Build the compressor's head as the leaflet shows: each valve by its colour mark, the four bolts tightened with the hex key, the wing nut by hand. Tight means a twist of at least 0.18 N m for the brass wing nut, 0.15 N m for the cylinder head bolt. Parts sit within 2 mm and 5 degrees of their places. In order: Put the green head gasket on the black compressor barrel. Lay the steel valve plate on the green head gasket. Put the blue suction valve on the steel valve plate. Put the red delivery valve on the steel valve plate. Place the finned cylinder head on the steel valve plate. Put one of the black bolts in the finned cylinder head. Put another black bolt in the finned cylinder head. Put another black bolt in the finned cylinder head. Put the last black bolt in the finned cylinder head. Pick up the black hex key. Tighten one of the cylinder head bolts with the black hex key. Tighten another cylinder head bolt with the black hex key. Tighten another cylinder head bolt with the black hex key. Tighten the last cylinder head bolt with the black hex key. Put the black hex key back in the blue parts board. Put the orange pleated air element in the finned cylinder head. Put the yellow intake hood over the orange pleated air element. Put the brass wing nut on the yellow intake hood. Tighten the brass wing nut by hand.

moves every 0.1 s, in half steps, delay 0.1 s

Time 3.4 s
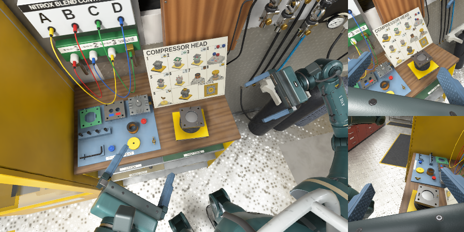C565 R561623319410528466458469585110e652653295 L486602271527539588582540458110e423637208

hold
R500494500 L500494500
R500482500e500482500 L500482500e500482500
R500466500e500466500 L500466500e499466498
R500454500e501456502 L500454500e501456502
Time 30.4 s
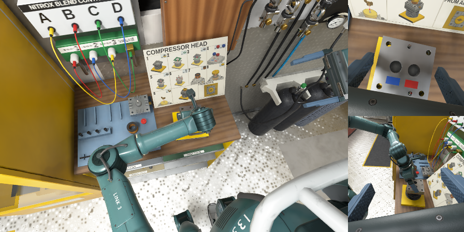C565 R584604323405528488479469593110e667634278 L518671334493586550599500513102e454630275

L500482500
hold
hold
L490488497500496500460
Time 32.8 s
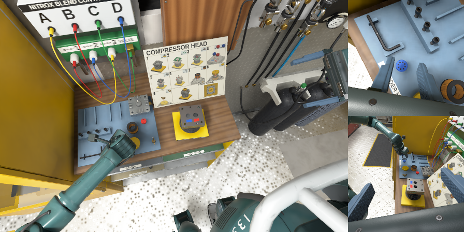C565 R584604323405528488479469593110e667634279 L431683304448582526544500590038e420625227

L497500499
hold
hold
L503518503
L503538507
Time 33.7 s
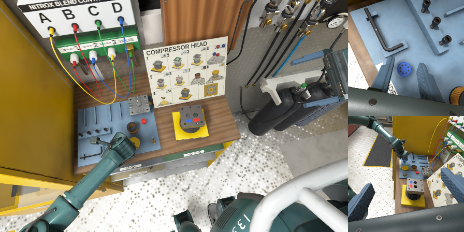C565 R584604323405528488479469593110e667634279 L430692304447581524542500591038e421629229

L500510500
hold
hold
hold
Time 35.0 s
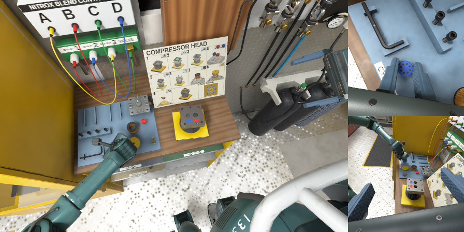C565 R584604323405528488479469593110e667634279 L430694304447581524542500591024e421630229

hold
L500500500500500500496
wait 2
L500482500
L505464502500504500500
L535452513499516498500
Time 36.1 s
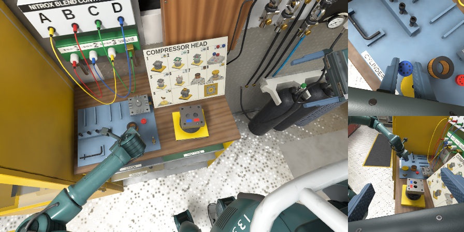C565 R584604323405528488479469593110e667634278 L446682310456583535563500578023e421627233

L599468536499546496500
L601470535499544496500
L601470535499544498500e521496552
L598468534497544499500
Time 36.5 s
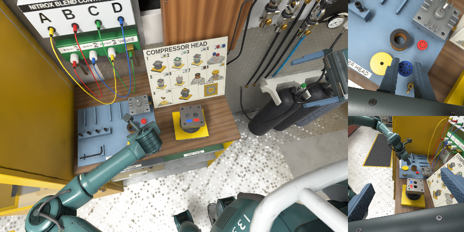C565 R584604323405528488479469593110e667634278 L467675318472584546585500553023e425628242

L600468533497544497500
L600472533499544498500
L600474533502544499500
L600478533504544499500
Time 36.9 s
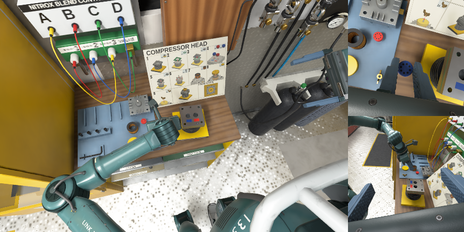C565 R584604323405528488479469593110e667634278 L490669325489585552598500521023e432627255

L597482532506544500500e536494546
L585488528508538499500e534494539
L566492522506528500500
L544500514504518500500
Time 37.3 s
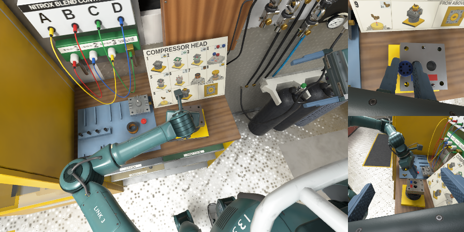C565 R584604323405528488479469593110e667634278 L510665332506583556600499490023e440626265

L524506508504512500500
L510506503
hold
hold
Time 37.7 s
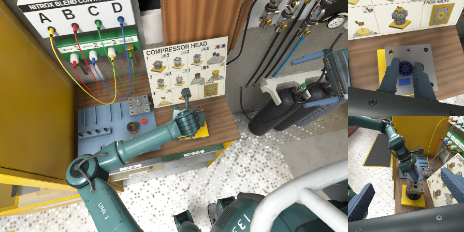C565 R584604323405528488479469593110e667634278 L515666334510581557599500483023e443627268

hold
L500502500
L500506500
L500510500
L500510500
L500510500499500498500
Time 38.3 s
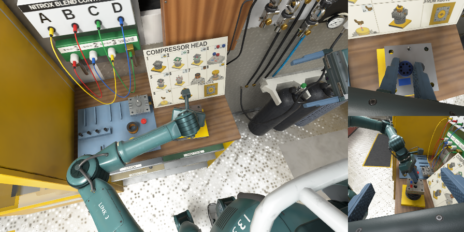C565 R584604323405528488479469593110e667634278 L515667334510581557599500483023e443628267

L500510500
L500510500
L500512500
L500512500
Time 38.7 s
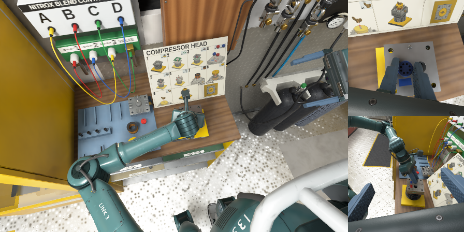C565 R584604323405528488479469593110e667634278 L515670334510581557599499483023e443629267

L500508500
L500504500
L500504500
hold
hold
L500500500
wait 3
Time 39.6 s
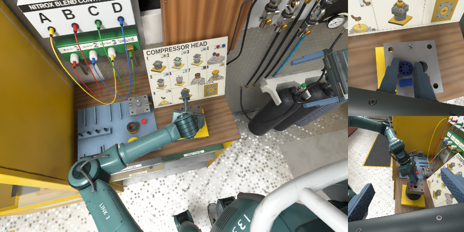C565 R584604323405528488479469593110e667634278 L515671334510581557599499483023e443630267

L500500500500500500514
L500500500500500500510
hold
hold
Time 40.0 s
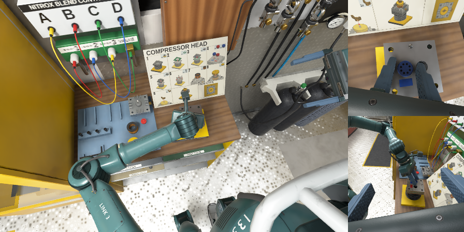C565 R584604323405528488479469593110e667634278 L515671334510581557599499483033e443630267

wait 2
L496486501500500500505
L487472500
L454474502496500501500
L419486507493502503500
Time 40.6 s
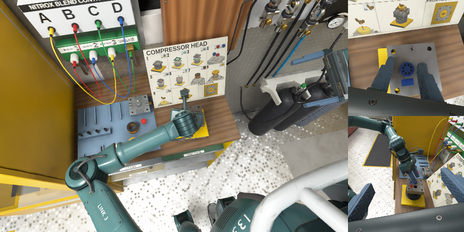C565 R584604323405528488479469593110e667634278 L512667334510582557598499483038e442628266

L401500509493502503500
L399512510494502500500
L404528506492502501500
L407540507493500503500
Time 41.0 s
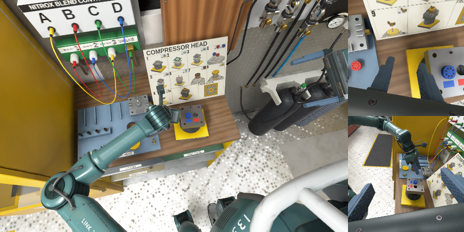C565 R584604323405528488479469593110e667634278 L491668335510585552598500481038e432625256

L409548508494500502500
L413550507494500500500e482498468
L427542504494500502500
L444534504496502501500
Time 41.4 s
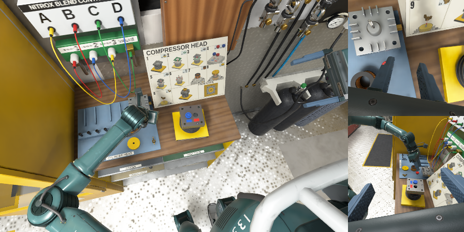C565 R584604323405528488479469593110e667634278 L471679337509588547598500481038e427625248

L463528503
L479520501498500501500
L491510499
L498502501
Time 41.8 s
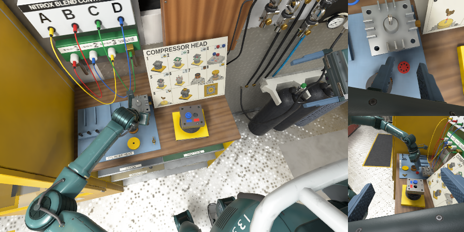C565 R584604323405528488479469593110e667634278 L464684337509589546598500480038e426626245

hold
hold
L503518501
L505536502
L504542500
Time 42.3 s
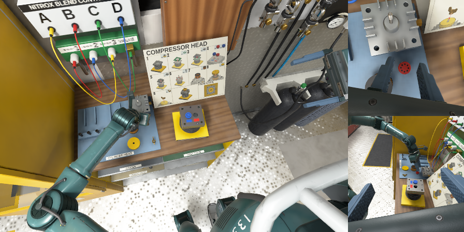C565 R584604323405528488479469593110e667634278 L464687337509589545598500480038e426626246

L502538499
L502528499
L500518500
hold
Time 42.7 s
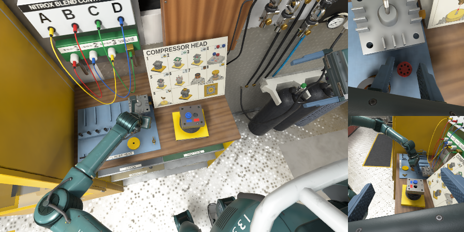C565 R584604323405528488479469593110e667634278 L465694338509589546598500480038e428630246

hold
hold
L500500500500500500496
hold
L500500500500500500496
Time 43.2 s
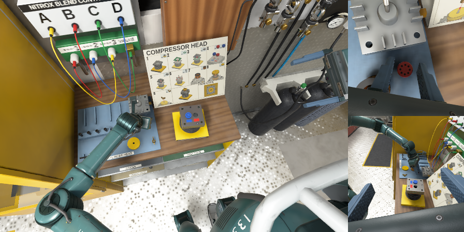C565 R584604323405528488479469593110e667634278 L464695338509589546598500480035e428630246

hold
L500500500500500500496
hold
L500500500500500500496
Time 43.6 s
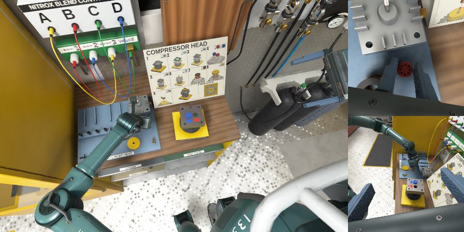C565 R584604323405528488479469593110e667634278 L464695338509589546598500480027e428630246

hold
L500500500500500500496
hold
L500500500500500500496
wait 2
L500480500
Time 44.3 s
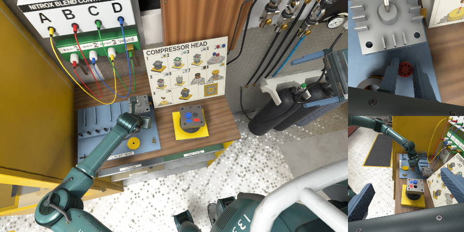C565 R584604323405528488479469593110e667634278 L464695338509589546598500480023e428630246

L503458501
L515434499500502500500
L532418499500506500500
L559424497500514500500
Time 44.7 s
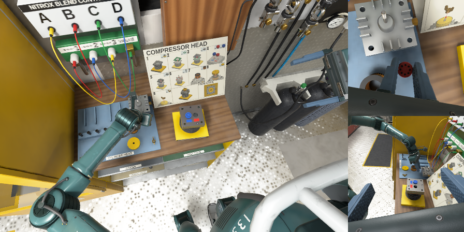C565 R584604323405528488479469593110e667634278 L467684337510588546598500479023e427627246

L586442496498520501500e513478536
L597452496498522501500
L600454494498524501500
L602460494500524500500
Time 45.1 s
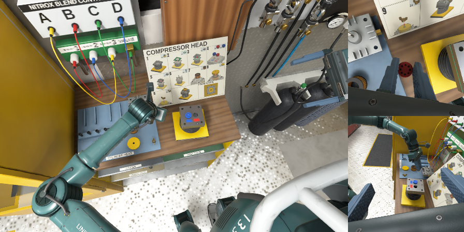C565 R584604323405528488479469593110e667634278 L485671337516589543594500465023e429622253

L602466494500524500500
L605478495499524498500
L605488495501524497500
L590498494502522499500
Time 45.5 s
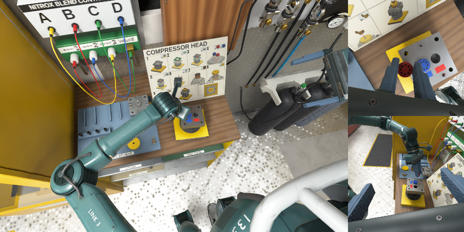C565 R584604323405528488479469593110e667634278 L509664336524589539585500448023e437621264

L571502495502516499500
L546506498500510500500
L525512499500506500500
hold
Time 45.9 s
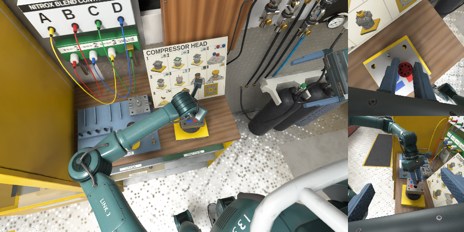C565 R584604323405528488479469593110e667634278 L523665335528589537579500439023e446623271

hold
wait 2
L500500500
L500504500
L502508499
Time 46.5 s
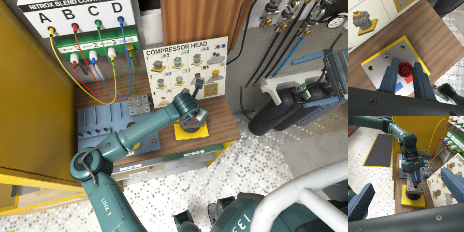C565 R584604323405528488479469593110e667634278 L523666335528589537579500439023e446623272

L502510499
L500512500
L500512500
L500512500
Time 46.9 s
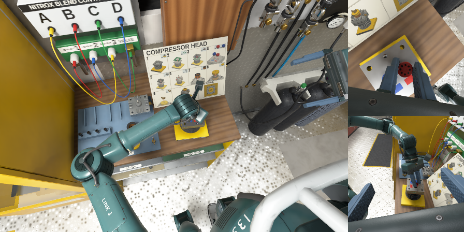C565 R584604323405528488479469593110e667634278 L523668335528589537579500439023e446624271

L500510500e500498500
L500510500
L500508500
L500508500
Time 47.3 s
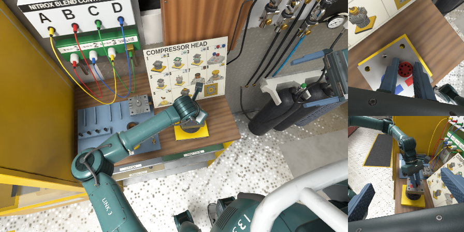C565 R584604323405528488479469593110e667634278 L523670335528589537579500439023e446625271

L500504500
hold
hold
L500502500500500500514
L500502500500500500510
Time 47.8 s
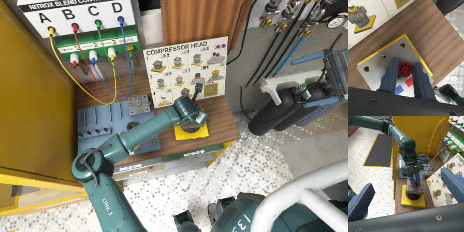C565 R584604323405528488479469593110e667634278 L523671335528588537579500439023e446625271

L500502500
hold
hold
hold
L498482501
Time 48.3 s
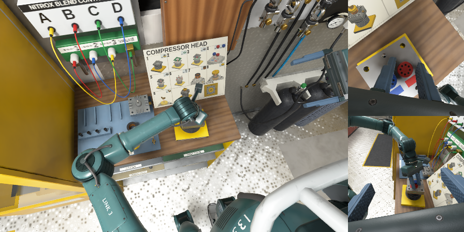C565 R584604323405528488479469593110e667634278 L523672335528588537579500439033e446625271

L489466504498496501500
L455470517498482501500
L421482528498470501500
L402494535498462501500
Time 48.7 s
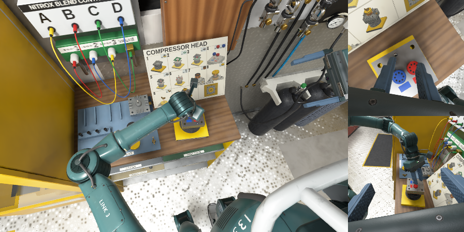C565 R584604323405528488479469593110e667634278 L516666337525589539584500446033e445623271

L398500536498460501500
L398506536501460502500
L400512535503460501500
L400518535504460500500
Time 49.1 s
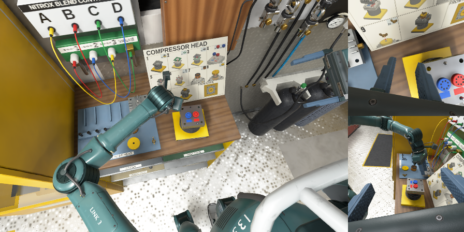C565 R584604323405528488479469593110e667634278 L494666345512589544596500474033e439622265

L398520536506462500500
L400522535506462500500
L406522533506462498500e492502490
L419518528504468499500
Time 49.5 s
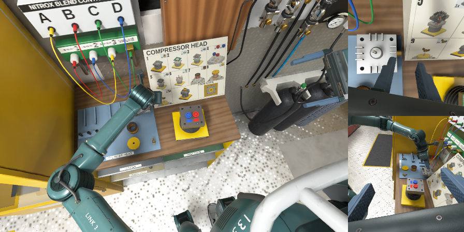C565 R584604323405528488479469593110e667634278 L472671352498587549600500503033e435623261

L434512523504476500500
L454510515503482501500
L471506509503488501500
L487502505
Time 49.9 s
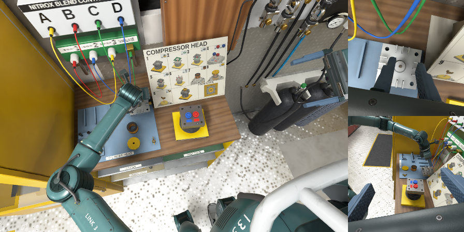C565 R584604323405528488479469593110e667634278 L459674357490586550598499520033e435624260

hold
L500500500500500500500
hold
L500502500
L500516500
L502530499
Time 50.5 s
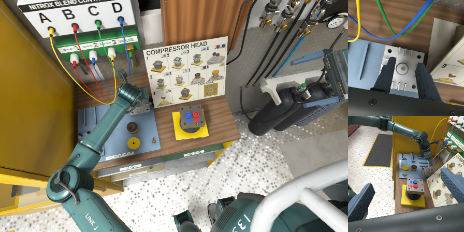C565 R584604323405528488479469593110e667634278 L458674357489586550598499522033e435624260

L502542499498498501500
L500550500
L500546500
L500534500
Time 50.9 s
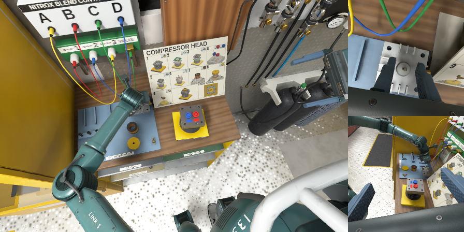C565 R584604323405528488479469593110e667634278 L458683357489586549597500522033e437627261

L500522500
L500516500
hold
hold
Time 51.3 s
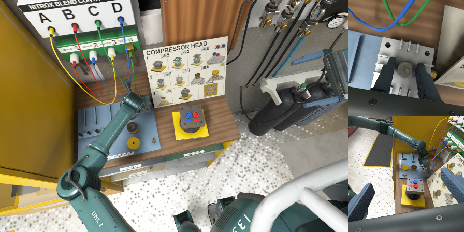C565 R584604323405528488479469593110e667634278 L458689357489586549597500522033e438630261

hold
L500500500500500500467
hold
hold
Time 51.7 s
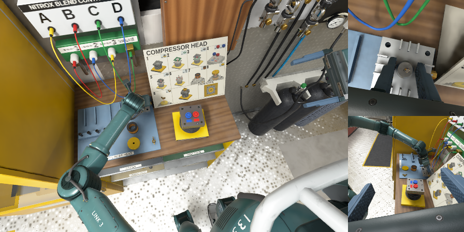C565 R584604323405528488479469593110e667634278 L458689357489586549597500522028e438630261

hold
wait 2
L502482499
L501460497
L501428487
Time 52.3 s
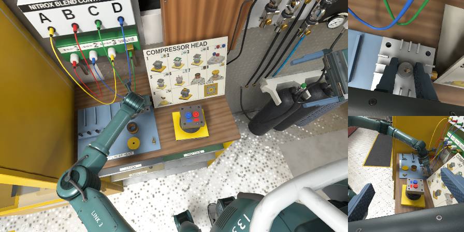C565 R584604323405528488479469593110e667634278 L458687357489587549597500522027e437630261

L508410469
L525408459
L543420456502502499500e483468489
L570446463500504500500e498476505
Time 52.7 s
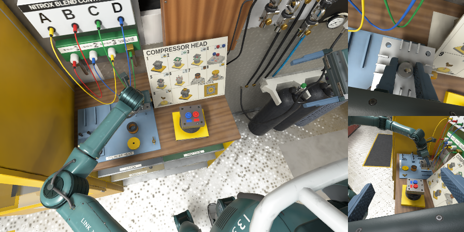C565 R584604323405528488479469593110e667634278 L462669350489586549597500522027e432623257

L591468468500504500500
L603480472500504500500
L602484475500506500500
L602488475500506500500
